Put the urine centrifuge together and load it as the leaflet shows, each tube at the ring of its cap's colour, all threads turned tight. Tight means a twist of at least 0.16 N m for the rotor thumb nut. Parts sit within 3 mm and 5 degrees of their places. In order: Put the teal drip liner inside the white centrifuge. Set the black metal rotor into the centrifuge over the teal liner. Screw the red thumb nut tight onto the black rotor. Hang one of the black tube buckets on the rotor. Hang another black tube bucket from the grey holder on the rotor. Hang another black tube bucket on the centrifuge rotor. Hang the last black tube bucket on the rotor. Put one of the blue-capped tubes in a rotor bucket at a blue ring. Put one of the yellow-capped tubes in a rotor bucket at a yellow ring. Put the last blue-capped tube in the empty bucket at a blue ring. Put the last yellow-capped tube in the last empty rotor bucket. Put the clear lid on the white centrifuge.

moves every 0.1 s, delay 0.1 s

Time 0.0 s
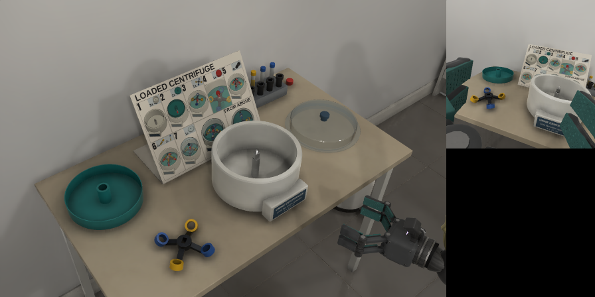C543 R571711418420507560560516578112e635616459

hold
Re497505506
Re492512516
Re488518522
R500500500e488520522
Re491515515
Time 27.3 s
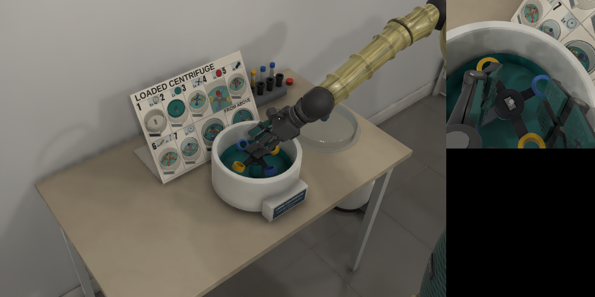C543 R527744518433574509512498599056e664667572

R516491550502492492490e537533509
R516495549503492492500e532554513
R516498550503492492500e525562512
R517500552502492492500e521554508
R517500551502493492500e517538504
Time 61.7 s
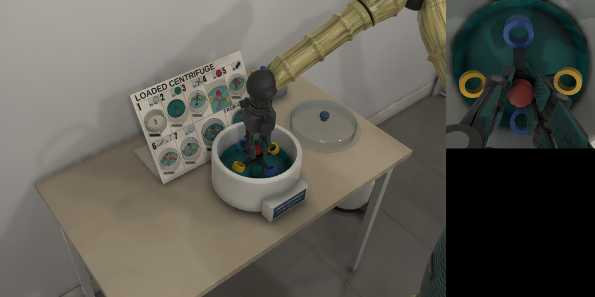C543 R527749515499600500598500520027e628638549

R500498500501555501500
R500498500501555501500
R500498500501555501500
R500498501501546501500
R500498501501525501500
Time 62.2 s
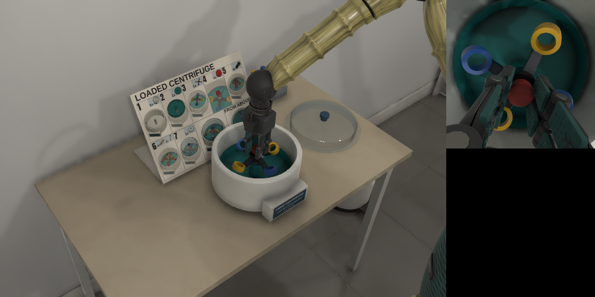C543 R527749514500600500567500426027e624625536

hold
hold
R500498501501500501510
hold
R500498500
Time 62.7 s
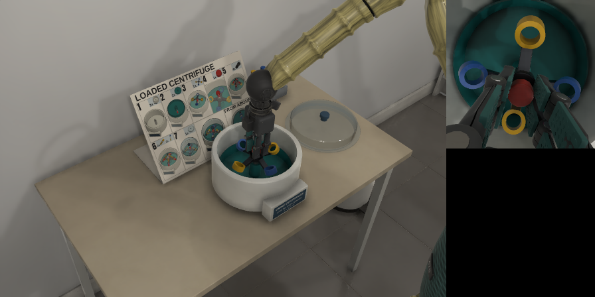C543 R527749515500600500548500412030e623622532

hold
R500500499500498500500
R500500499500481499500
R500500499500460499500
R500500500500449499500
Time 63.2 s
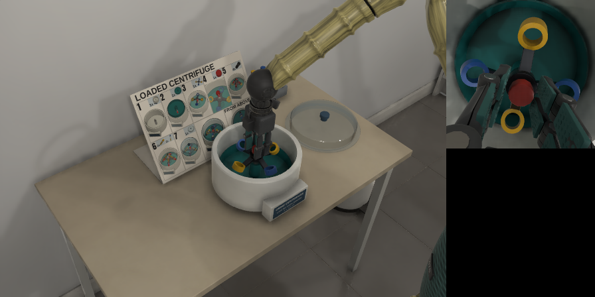C543 R527749515499600501558501419037e624623533

R501500500500446499500
R500500499500446500500
R500500499500446500500
R500500500500446499500
R500500500500446499500
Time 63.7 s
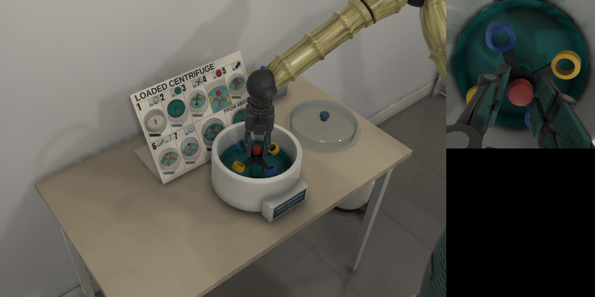C543 R527749515499600501600501505037e628636548

R500501499500446500500
R500500499500446500500
R500500499500446499500
R500500499500446499500
R500500499500447500500
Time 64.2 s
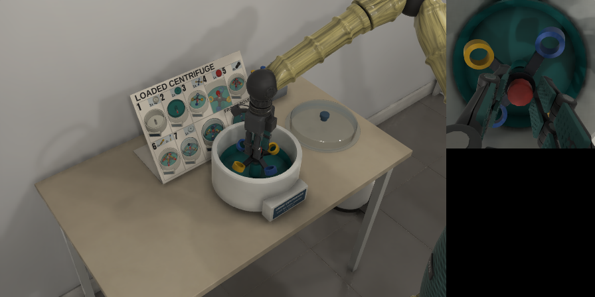C543 R527749515500600501548500588037e630648556

R500500500500448500500
R500500499500448500500
R500500499500448499500
R500500499501449499500
R500499500500449500500
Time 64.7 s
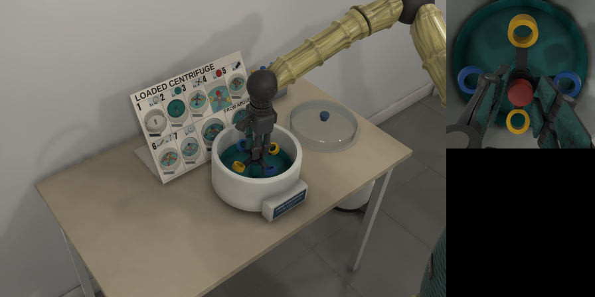C543 R527749515499600501453499588037e631656561

R500500500500448499500
R500500500500448499500
R500500499500449499500
R500499499500449500500
R500500499500448500500
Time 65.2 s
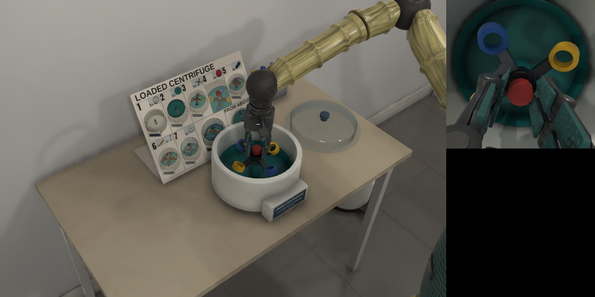C543 R527749515500600501401500512037e632662565

R500500499500448499500
R500500499500449499500
R500500499500449500500
R500499500501448500500
R500499500501448500500
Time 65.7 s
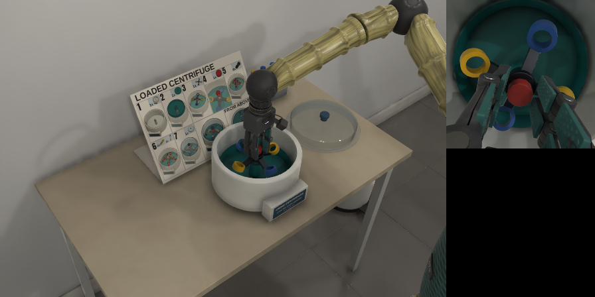C543 R527749515499600500434500425037e632668567

R500500499500452499500
R500500499500470499500
hold
hold
R500500499500500500500
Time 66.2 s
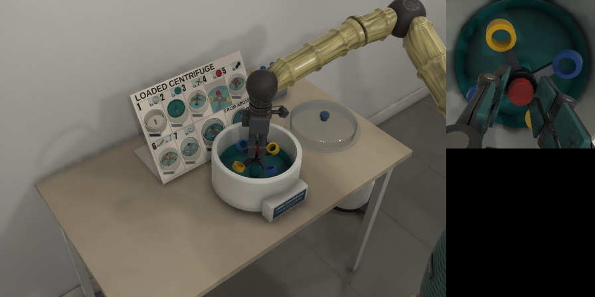C543 R527749515500600501494501400037e632670568

R500500499500500500463
hold
hold
hold
hold
hold
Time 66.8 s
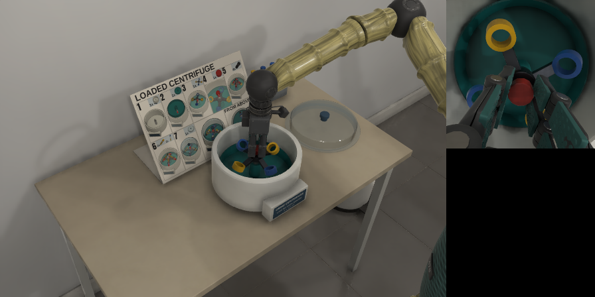C543 R527749515500600501494501400027e632670568

R500500499500512500500e501502501
R500500499500532501500
R500499499500546501500
R500499499500551501500
R500499499500551501500
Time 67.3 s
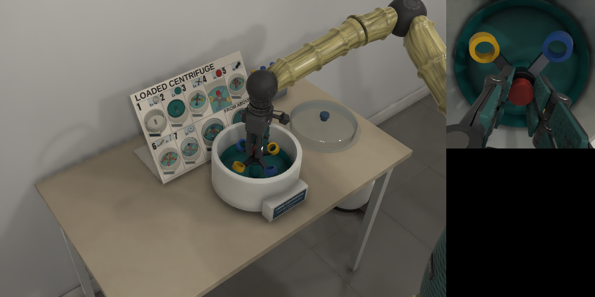C543 R527749515500600501447501415027e632669567

R500499499500551501500
R500499499500551501500
R500499499500552501500
R500499499500552501500
R500499499500551502500
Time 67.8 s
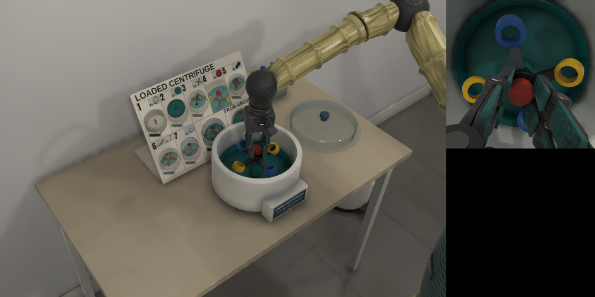C543 R527749515500600501400500496027e631664565

R500499499500551502500
R500499499500551502500e501492497
R500499499500551501500
R500499499500551501500
R500499499501552501500
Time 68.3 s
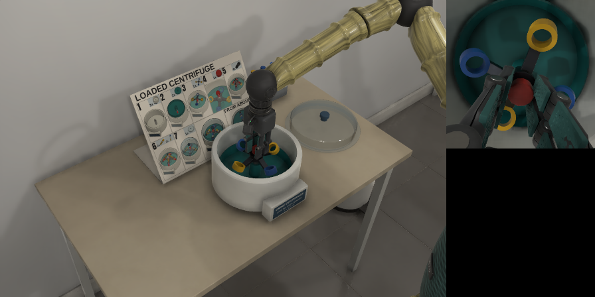C543 R527749515500600500439500580027e631658563

R499499499501553501500
R499499500501553501500
R499499500501553501500
R500499500501554501500
R500499500501554501500
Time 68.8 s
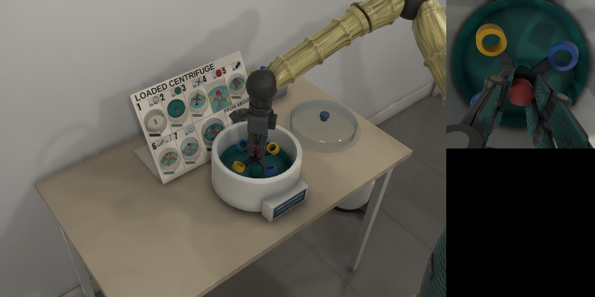C543 R527749515500600500534500594027e630651558

R500498500501554501500
R500498500501554501500
R500498500501553501500e497482486
R500498500500537500500
R500499500500516500500
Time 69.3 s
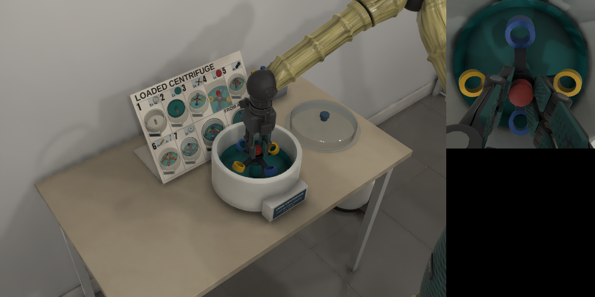C543 R527749515499600501597501526028e629641551

hold
hold
R500499500501523500500
R500499500500546500500
R500499500500556501500
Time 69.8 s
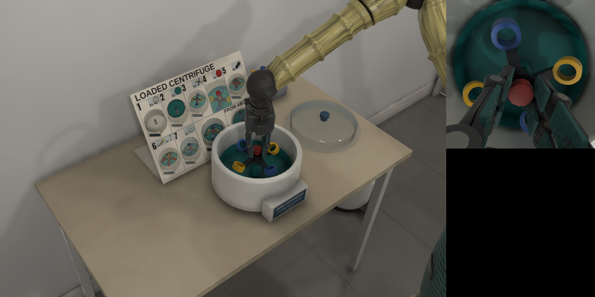C543 R527749515500600501600500497028e628638549

R500499500500553501500
R500499500501533500500
R500499500501512500500
hold
hold
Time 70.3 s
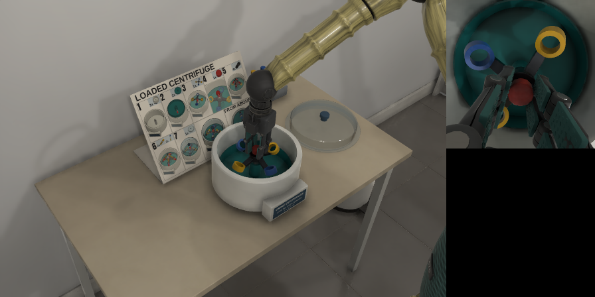C543 R527749514500600501581501441027e626629540

R500499501500501500510
hold
hold
hold
hold
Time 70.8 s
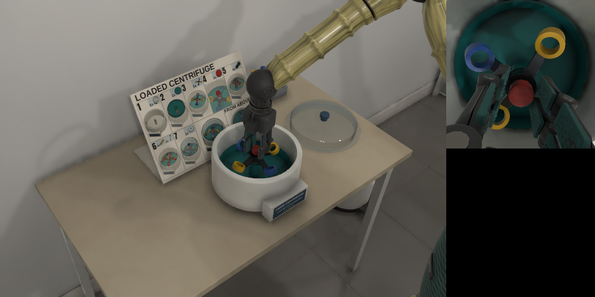C543 R527749515500600501580501440037e626629540

hold
R501486500500498500500
R502474505500496500500
R505473520500490500500
R509480537500484500500
R512489550500482500500
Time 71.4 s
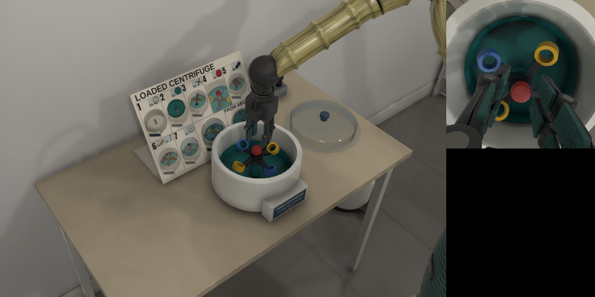C543 R528739521499600501586501449037e632628542

R513495554500482500500
R513498553500483499500
R513501553501483499500
R513502554501483499500
R514503555501484500500
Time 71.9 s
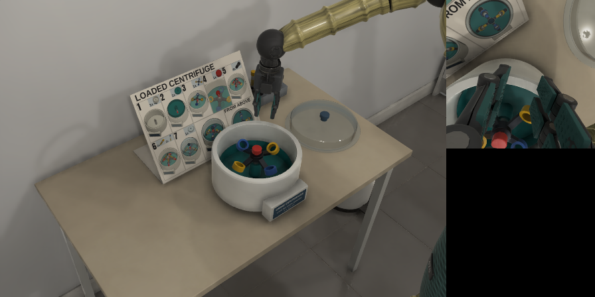C543 R536738550499600500598501480037e648640556

R513504555501485500500
R513504554501484499500
R513504553501484499500
R513505553501484500500
R514506554501484500500
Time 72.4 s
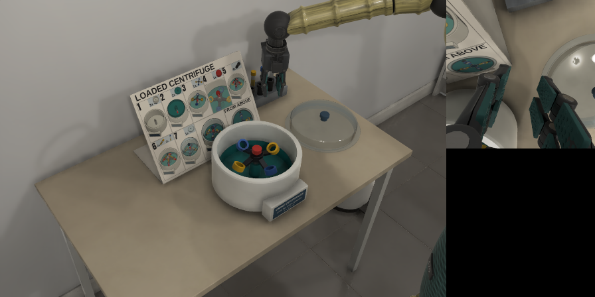C543 R543740579499600500599501510037e659653565

R513507554500485499500
R513507554501484499500
R512507553501484500500
R513509553501484500500
R512510552501483500500
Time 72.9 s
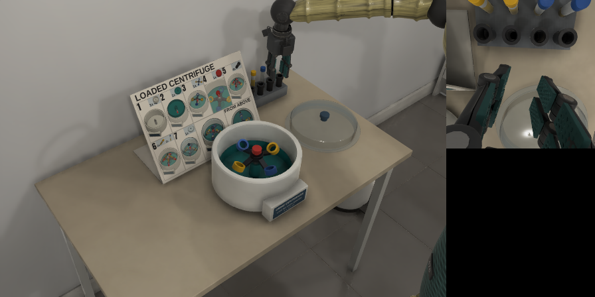C543 R551744609500600499592501539037e663664571

R511512547501484500500
R509513539501486500500
R506513526501489500500
R502511514502492500500
R500505504
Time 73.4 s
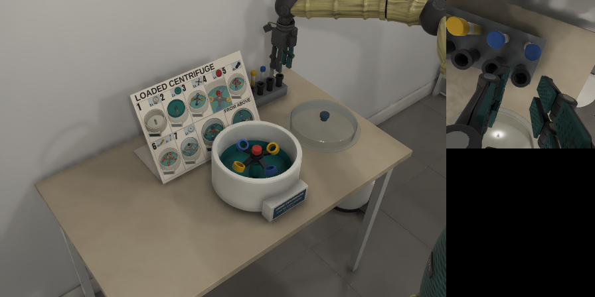C543 R556752630500600499579501561037e661672573

R499499497501499500500
hold
hold
R499497495
hold
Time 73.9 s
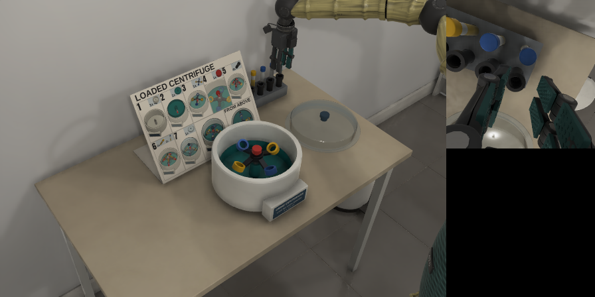C543 R557753631499600500578501563037e661671573

R499498496
R499498495
R499498495
R500500497
hold
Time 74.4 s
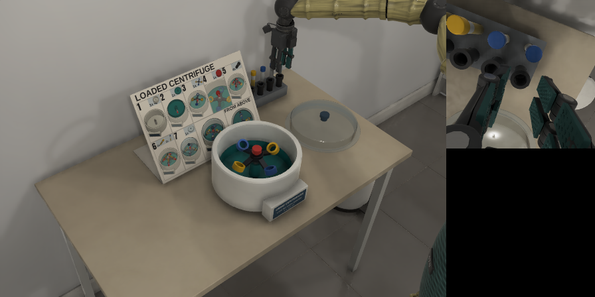C543 R556751629500600500578500563037e661671573

hold
hold
R502509501499502499500
R502517502499504499500
R502521502499504500500
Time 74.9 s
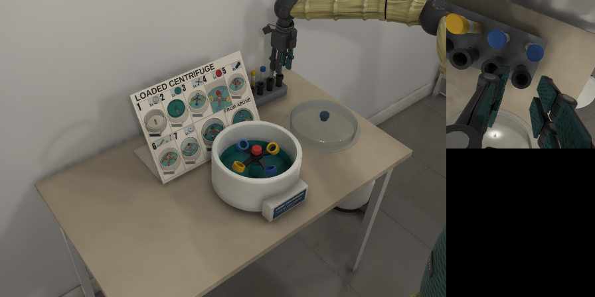C543 R556753629500600499579500561037e660672573

R502520502499503500500
R502517501500502500500
R500513501
R501508500
hold
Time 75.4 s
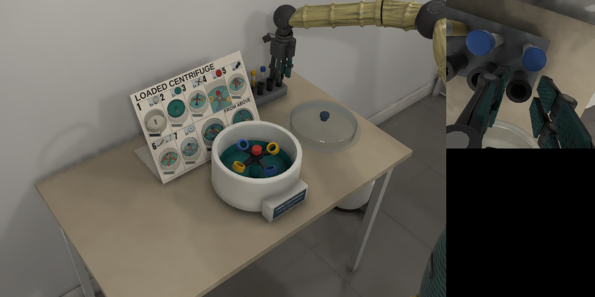C543 R557762630501600499581500558037e659675574

hold
hold
hold
R499498497500500500463
hold
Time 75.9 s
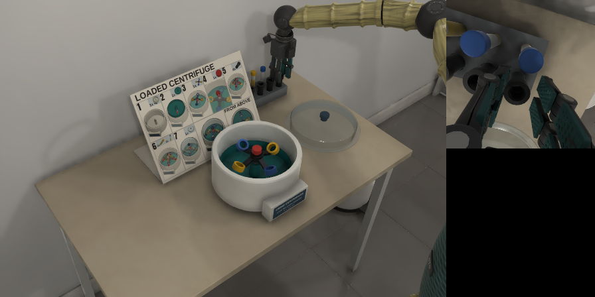C543 R557763630500600499581501558037e659675574

hold
R500498497
hold
hold
hold
